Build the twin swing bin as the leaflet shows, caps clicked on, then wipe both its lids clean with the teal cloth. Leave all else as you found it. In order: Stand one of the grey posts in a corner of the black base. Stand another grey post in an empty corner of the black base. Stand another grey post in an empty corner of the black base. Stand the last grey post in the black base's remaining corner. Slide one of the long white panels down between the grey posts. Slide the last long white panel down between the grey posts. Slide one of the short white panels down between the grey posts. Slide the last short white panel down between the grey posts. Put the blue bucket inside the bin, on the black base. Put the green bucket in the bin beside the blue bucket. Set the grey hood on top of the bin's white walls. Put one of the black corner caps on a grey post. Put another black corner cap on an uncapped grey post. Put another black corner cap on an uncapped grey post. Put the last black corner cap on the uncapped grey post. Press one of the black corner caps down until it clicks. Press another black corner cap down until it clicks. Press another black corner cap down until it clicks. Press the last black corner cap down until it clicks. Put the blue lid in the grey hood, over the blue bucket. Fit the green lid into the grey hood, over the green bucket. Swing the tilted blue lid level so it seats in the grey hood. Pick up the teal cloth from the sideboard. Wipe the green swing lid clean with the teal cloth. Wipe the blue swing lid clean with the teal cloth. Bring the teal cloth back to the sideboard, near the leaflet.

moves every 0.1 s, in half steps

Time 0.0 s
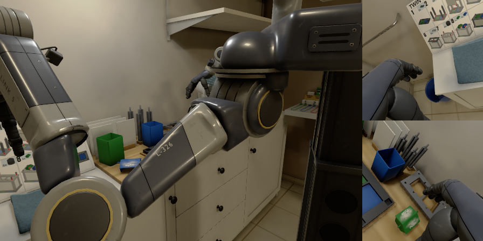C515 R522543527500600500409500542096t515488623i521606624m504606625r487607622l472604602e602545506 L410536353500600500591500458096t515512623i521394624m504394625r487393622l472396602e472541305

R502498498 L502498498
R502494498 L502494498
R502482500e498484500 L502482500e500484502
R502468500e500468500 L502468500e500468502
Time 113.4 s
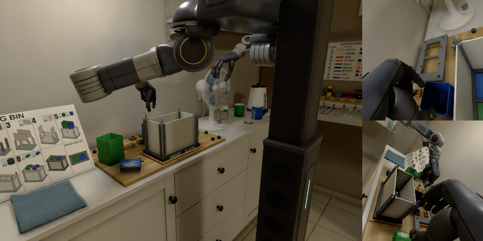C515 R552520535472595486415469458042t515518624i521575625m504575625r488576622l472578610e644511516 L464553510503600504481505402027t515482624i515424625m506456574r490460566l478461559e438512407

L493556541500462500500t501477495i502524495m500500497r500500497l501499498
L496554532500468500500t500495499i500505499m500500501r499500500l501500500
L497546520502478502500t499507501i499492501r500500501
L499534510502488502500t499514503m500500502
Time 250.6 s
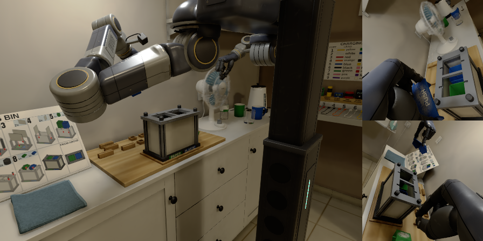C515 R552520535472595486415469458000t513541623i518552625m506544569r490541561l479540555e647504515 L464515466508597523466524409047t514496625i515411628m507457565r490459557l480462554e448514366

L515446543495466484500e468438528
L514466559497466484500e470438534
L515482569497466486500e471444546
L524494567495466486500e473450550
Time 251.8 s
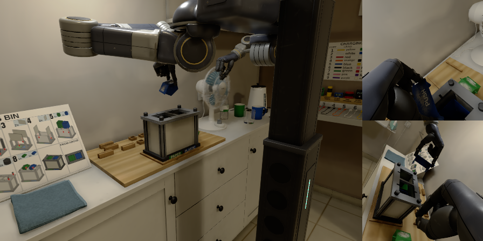C515 R552520535472595486415469458000t513541623i518552625m506544569r490541561l479540555e647504515 L490521499522595524546511412047t514496625i515411628m507457565r490459557l480462554e436481403

L537564542495464484500
L539564542497464484500
L537562540497468486500e524528595
L526552528497476490500
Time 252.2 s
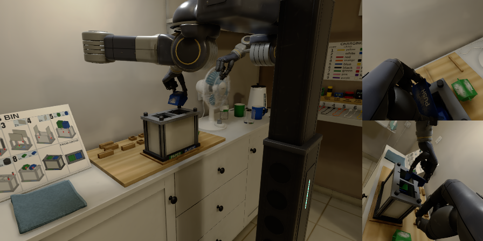C515 R552520535472595486415469458000t513541623i518552625m506544569r490541561l479540555e647504515 L498535508526593527567503425047t514496625i515411628m507457565r490459557l480462554e439487426

L515536515498484494500
L506518504
L502504498
hold
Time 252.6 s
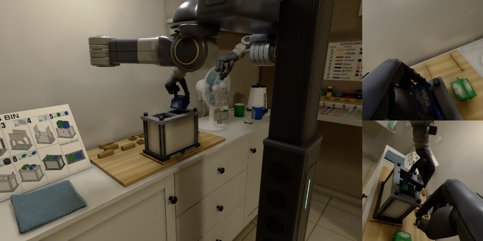C515 R552520535472595486415469458000t513541623i518552625m506544569r490541561l479540555e647504515 L500539510527593527570501429047t514496625i515411628m507457565r490459557l480462554e441490431

hold
L500514496504498504500
L500532496506496506500
Re498502502 L502542496504496504500e505520510
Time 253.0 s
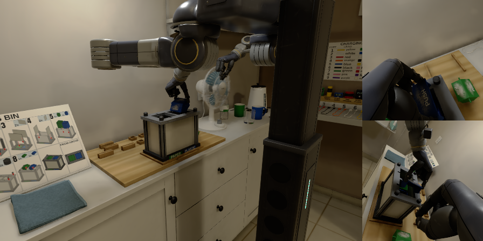C515 R552520535472595486415469458000t513541623i518552625m506544569r490541561l479540555e647504515 L500544510524592530571504430047t514496625i515411628m507457565r490459557l480462554e441492432

L502546496e502522506
L500538496e502522502
L500526496e500514500
R500498496 L500516496
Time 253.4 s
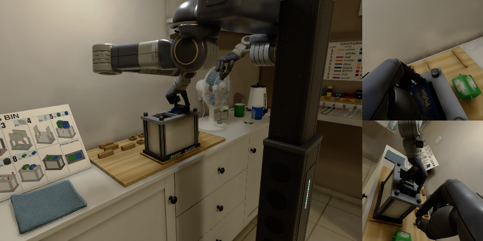C515 R552520535472595486415469458000t513541623i518552625m506544569r490541561l479540555e647505515 L500551510523592530572505431047t514496625i515411628m507457565r490459557l480462554e442496433

L500512496
L500506498
L500502498
hold
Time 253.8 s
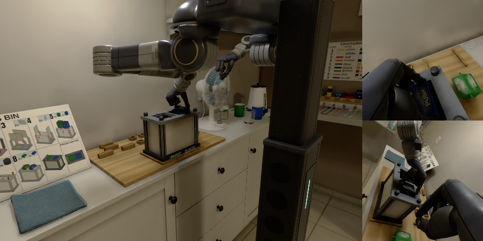C515 R552520535472595486415469458000t513541623i518552625m506544569r490541561l479540555e647505515 L500553510523592530572505431047t514496625i515411628m507457565r490459557l480462554e442497433

hold
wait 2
L500498496
hold
hold
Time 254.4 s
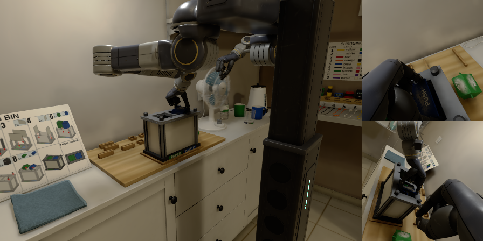C515 R552520535472595486415469458000t513541623i518552625m506544569r490541561l479540555e647505515 L500553510523592530572505431047t514496625i515411628m507457565r490459557l480462554e442497433

L500498496
Re488528507
Re473560514
Re465568516
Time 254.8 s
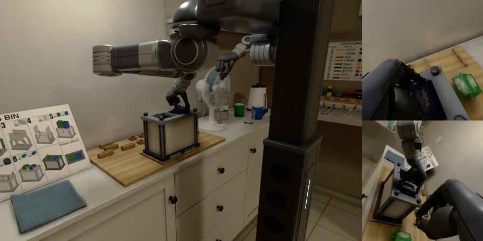C515 R552520535472595486415469458000t513541623i518552625m506544569r490541561l479540555e644511517 L500552510523592530572505431047t514496625i515411628m507457565r490459557l480462554e442497433

Re461568515
Re457562515
Re453558515
R500496496i501498499e449552517 L500500496t501477499i500517501l500500501
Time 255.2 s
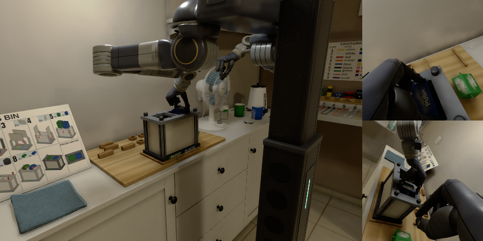C515 R552520535472595486415469458000t513541623i518552625m506544569r490541561l479540555e635525519 L500552510523592530572505431047t514496625i515411628m507457565r490459557l480462554e442497433

R500480496t501492502i500508502m500500501r500500501l500500501e467520520 Lt500491500i500506501l499500500
R498460496t501469504i498531503m500500503r500500502l500500502 Lt500501500i500499500l501500500
R490450501496508498500t501456502i498547500m500500505r499500503l500500503 Lt500502500i500498500l501500500
R480450505490520497500t500458498i498541497m500500505l500500502 Lt500502500i500498499l501500500
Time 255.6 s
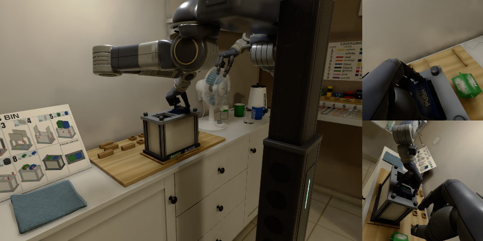C515 R551513536472595486414469460030t514516627i517579629m506544571r490541563l479540557e631525524 L500553510523592530572505431051t514499625i515409628m507457565r490459557l480462554e442497433

R475464512486528495500t500475497i499523496r500500502l500500502
R471480512484530495500
R471492512484532497500t501498500i500501500
R471498512484532497500r500499501l501499501 L500496498t500498501
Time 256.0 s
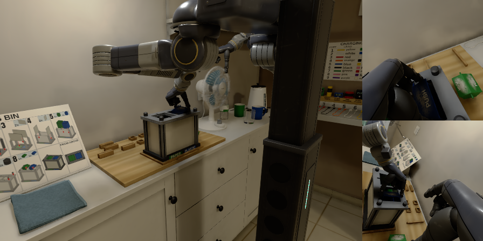C515 R545508539472594481406469484066t514491624i516602625m506544574r490541565l478540559e631521527 L500553510523592530572505431053t514501624i515410628m507457565r490459557l479462554e442497433

R471500512484532495500i500499500 L500480496t500497501i500497499
R469498512484534495500r500499501 L498460494i500496499
R469498512484534497500t500501500i499499500 L479448483502510504500t500496500
R471500512484532497500 L454444469503520508500t500496500i500496499e471454418
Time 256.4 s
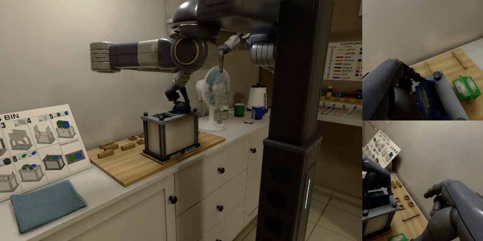C515 R539508542469592475405472512064t515493625i516601625m506544574r490540566l479539560e631519528 L498545509523593530570506429051t514500625i516410628m507457565r490459557l479462554e440493429

R471498512486532495500 L433452456505526510500t500499500i500495499m500500501r500500501l500500501e464452378
R469498510486532495500 L420466449507532512500t501507500i500493499m500500505r500501504l500500502e474458353
R469498510484532495500 L418474445507534512500t501508500i500492499m500500506r500501503l500499504e492460346
R471498514484532495500 L420476445507534512500t501507499i500493498m500500506e510456353
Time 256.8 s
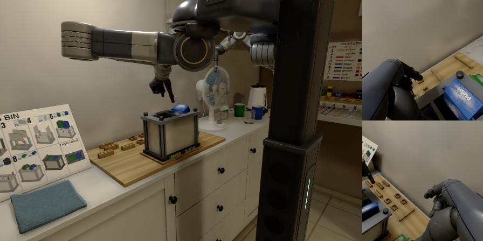C515 R532508545467590472410479538064t515493624i515600625m506544574r490540566l479539560e631515530 L481537498522593529551514415058t515504625i516405627m507457569r490460560l479462556e435483399

R475500514486532497500 L430476446505534512500m500500505r499499504l500499503e521472368
R475500512486530497500 L438478446505532512500i500496499r500500504e528484384
R477500512486528497500 L446480443507530512500e533498396
R477500512488528497500 L452480443507528512500r500500502l500500501e534512410
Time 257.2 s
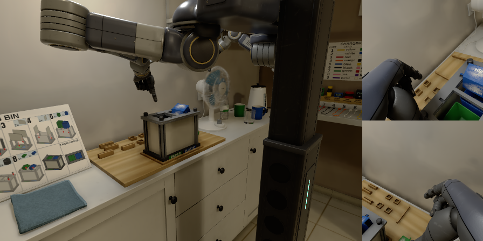C515 R526508548463588469421487559064t515493624i515600625m506544574r490540566l479539560e630509533 L467533486520594527528521406062t515507624i516402626m507457574r490460564l479461559e442479373

R477504510488526497500 L458480439505528510500r500500502e535552416
R475510510486528495500 L461480428505530512500e539594419
R475522512486530495500 L467480418505534512500e547598425
R480548507490522497500 L474478410505538512500e552580436
